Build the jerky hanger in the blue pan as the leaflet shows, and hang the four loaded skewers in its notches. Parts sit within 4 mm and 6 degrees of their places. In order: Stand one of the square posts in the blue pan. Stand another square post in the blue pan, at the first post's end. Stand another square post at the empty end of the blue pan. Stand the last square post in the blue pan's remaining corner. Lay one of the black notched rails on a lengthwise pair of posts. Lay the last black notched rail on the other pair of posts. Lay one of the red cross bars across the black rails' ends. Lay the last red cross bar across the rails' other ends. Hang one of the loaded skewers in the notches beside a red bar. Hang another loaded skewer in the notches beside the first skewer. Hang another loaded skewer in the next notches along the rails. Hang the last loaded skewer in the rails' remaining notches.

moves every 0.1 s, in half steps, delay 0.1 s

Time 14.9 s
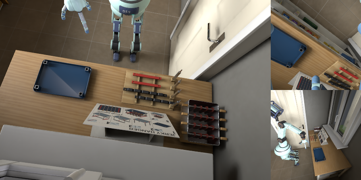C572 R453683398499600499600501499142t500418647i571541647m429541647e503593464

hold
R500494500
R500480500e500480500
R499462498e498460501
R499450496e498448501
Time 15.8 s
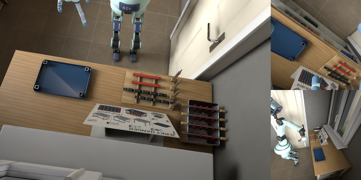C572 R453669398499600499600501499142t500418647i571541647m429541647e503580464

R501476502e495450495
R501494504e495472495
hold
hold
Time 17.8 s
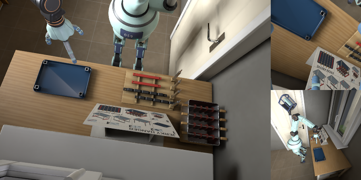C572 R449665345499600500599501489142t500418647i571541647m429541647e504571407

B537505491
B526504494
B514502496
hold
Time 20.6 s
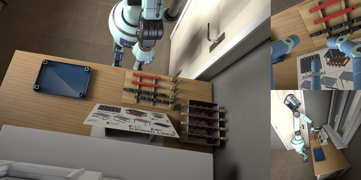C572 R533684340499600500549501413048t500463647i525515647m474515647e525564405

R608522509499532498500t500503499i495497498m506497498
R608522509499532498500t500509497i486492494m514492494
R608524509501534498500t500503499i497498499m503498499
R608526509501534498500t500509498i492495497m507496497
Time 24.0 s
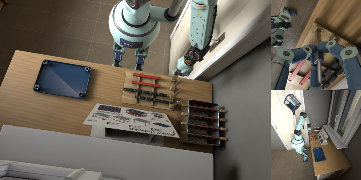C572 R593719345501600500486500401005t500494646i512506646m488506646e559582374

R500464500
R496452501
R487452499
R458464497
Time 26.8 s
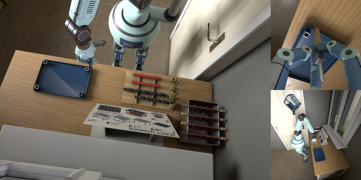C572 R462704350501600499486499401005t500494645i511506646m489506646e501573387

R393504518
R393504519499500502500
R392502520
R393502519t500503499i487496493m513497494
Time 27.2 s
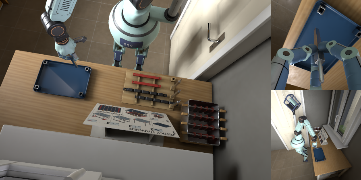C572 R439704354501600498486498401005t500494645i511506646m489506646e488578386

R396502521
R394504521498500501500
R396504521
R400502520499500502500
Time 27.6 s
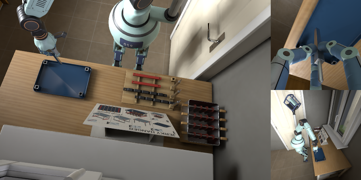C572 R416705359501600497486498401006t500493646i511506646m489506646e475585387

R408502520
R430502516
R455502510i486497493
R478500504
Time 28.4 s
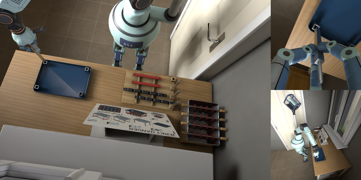C572 R394705364500600497486497401006t500494646i511506646m488506646e462595389

R500508500501498502500
R498516501501496504500
R498522501
R500524500t500502499m514497493
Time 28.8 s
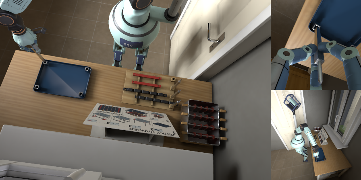C572 R393707364499600497488497401006t500494646i511506646m488506646e462596389

R500522500
R500520500
R500524500
R500528500
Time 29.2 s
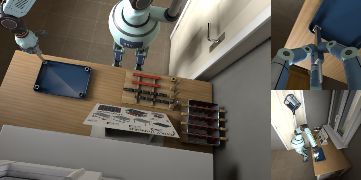C572 R393712364498600497488497401006t500493646i511506646m488506646e460598388

R500530500
R500528500
R500524500
R500516500
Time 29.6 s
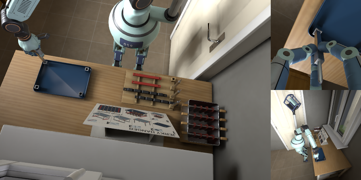C572 R393718364498600498488497401006t500493646i511506646m488506646e458601387

R502508499
hold
hold
hold
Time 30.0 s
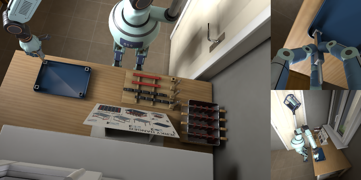C572 R393720364498600497488497401005t500493646i511506646m489506646e457602387

Rt500501500i493498497m507499497
R500500500t500500501i499500500m501500500
R500482500t500498500i502501500m498501500
R500460500t500496500i503502500m497502500
R500434500t500486499i509505499m491505499
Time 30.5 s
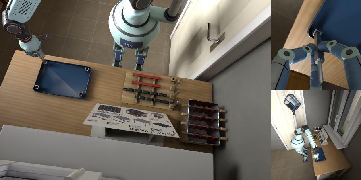C572 R393719364498600497488497401008t500493647i513507647m487507647e458601387

R504418501t500483500i513508500m487508500
R526416495i509506500m491505500
R551424491i503503501m497502501
R579442486
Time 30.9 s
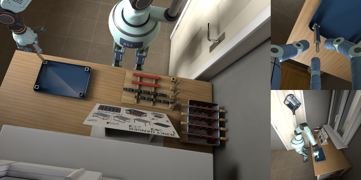C572 R396703364498600497488497401035t500477646i523513646m477513646e465593390

R595460484t500499500i499499500
R603474483501500498500m501500500
R605484483
R608492480
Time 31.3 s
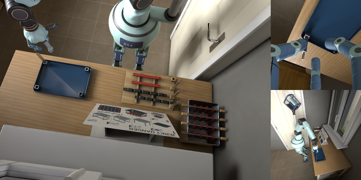C572 R415693360498600498488497401035t500474646i523513647m477513647e481580391

R608494480
R609496482
R607500482
R607502482
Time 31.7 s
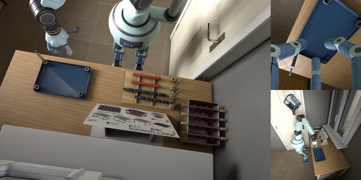C572 R439692356498600498488498401035t500474646i522513646m478513647e496573392

R609502482
R607502482501502498500
R607502481
R607502481501500498500
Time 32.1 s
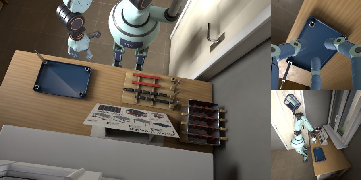C572 R462692352498600498487498401035t500474646i522513646m478513647e508568395

R607502481501500498500
R607502481
R608502480
R609502482
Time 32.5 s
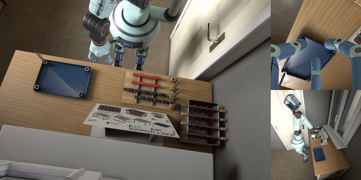C572 R486693348498600499487499401035t500474646i522513646m478513647e517566398

R608502480
R607502481501500498500
R607500481
R608500480
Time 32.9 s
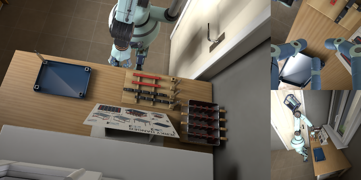C572 R509693344499600500487499401035t500474646i522513646m478513647e522566400

R608500480
R608500478
R608502478
R610504480499502498500
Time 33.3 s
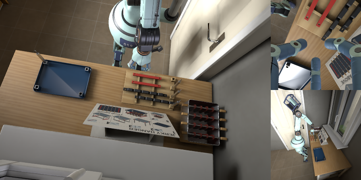C572 R533693340499600500487499401035t500474646i522513646m478513647e526566397

R608506480
R608508480
R610512480
R611516481
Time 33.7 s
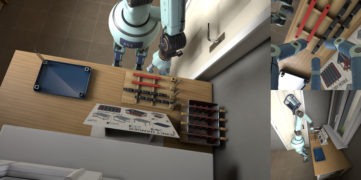C572 R556694336499600499486499401035t500474646i522513646m478513647e533568390

R609520482
R603524482
R595526484
R573522487
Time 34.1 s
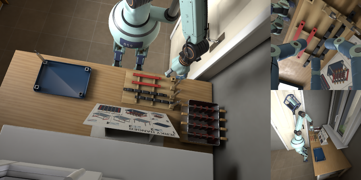C572 R579698332499600500486499401035t500474646i522513646m478513647e544574382

R547516492
R524508496
hold
hold
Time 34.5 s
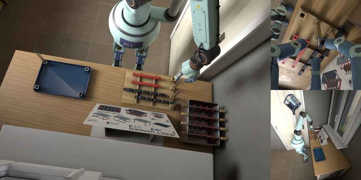C572 R590701330500600500486499401035t500474646i522513646m478513647e551578377

hold
R499514498t500504500i496498500m505497500
R499530498
R499546498t500504500
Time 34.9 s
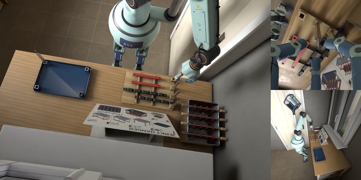C572 R590702330500600499486499401034t500475646i522512646m478512647e551578377

R500554500t500504500i496498500m505497500
R500554500t500504500i496498500m505497500
R500548500t500504500i496498500m505497500
R500536500t500504500i496498500m505497500
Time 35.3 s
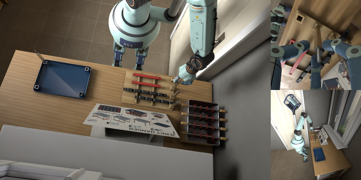C572 R591713330500600500486500401022t500480646i517510646m484509647e556583371

R500524500t500504500i496498500m505497500
Rt500504500i496498500m505497500
R500504500t500504500i500499500m501500499
Rt500504500i500500499
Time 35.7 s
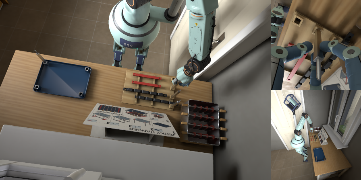C572 R591719330500600500486500401013t500485646i514508647m489506647e558586368

Rt500504500i500501499m500501499
R500500500t500504500
Rt500504500
Rt500504500
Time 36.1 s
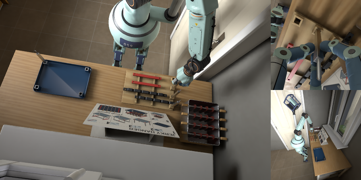C572 R591719330500600499486499401011t500490646i515508646m488506647e558586368

Rt500505500
Rt500502499i496498498m504498498
Rt500503497i492495496m509495495
Rt500505496i488493494m512493493
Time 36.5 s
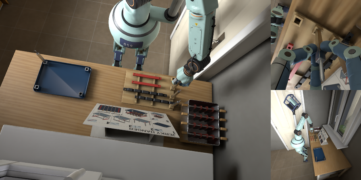C572 R590719330500600499486499401008t500494647i515509646m488506647e558586368

Rm511495494
Ri490496495
hold
Rm510497495
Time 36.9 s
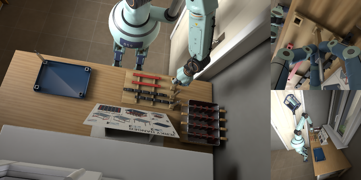C572 R590719330500600499486499401005t500494645i513507645m490504645e558586368

hold
hold
R500480500
R500462500
R496452501
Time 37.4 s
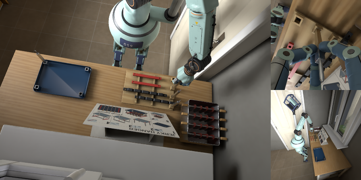C572 R591716330500600499486499401005t500494645i513507645m490505645e557585369

R485452500502500499500
R454466498
R423484497
R402494497i489497495m511498495
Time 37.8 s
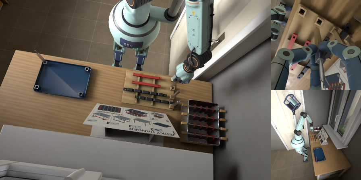C572 R584708330501600500486500401005t500494645i513507645m490505645e551580374

R394496497
R392496497
R392498497
R392498497
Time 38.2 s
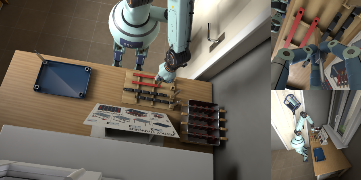C572 R561707329501600500486500401005t500494645i513507646m490505646e540576376

R394500497
R394500497
R394500497
R392500497
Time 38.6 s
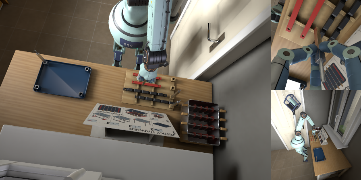C572 R537707329501600500486500401005t500495645i513507646m490505646e530574377

R391500495m512498495
R393500495499500502500
R393500495t500504498
R391502495499500502500m512497494
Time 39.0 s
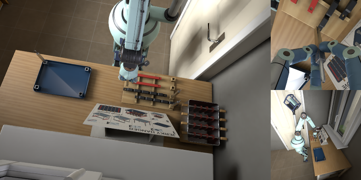C572 R514707328501600499486500401005t500495645i513507646m490505646e521574378

R391502495
R391500495
R391500495
R391500495i488496494
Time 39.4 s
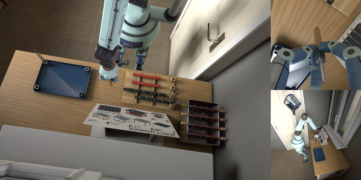C572 R490707328500600499486499401005t500494645i513507646m490505646e512575376

R391500495
R393500495
R393500495499500502500m512498494
R391500495
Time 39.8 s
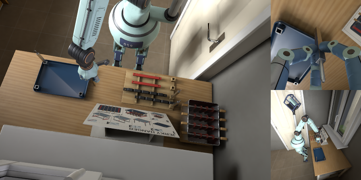C572 R467707327500600499486499401005t500494645i513507646m490505646e501579374

R391500495
R391498495t500503498i489497495
R392498497
R394498497
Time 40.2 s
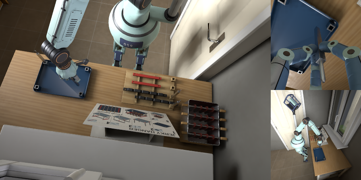C572 R443707326500600499486499401005t500494645i513507646m490505646e489585373

R393498495i488496494
R393498495
R393498495499500502500
R391496495i488497494
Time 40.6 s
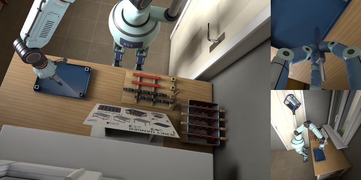C572 R419706326499600499486499401005t500494645i513507646m490505646e477594371

R394496497
R398498496
R406498496
R429498496498500501500
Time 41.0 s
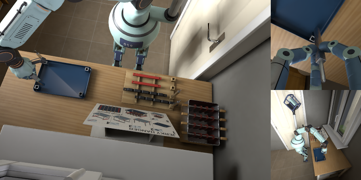C572 R397706325499600499486499401005t500494645i513508646m490505646e464607371

R452498498
R477498498
hold
hold
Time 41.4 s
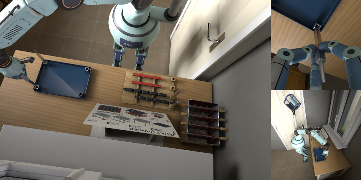C572 R388705324499600498486498401005t500494645i513508646m490505646e458616371

hold
R501508502496498501500t500502499
R499516502494498502500
R499520502
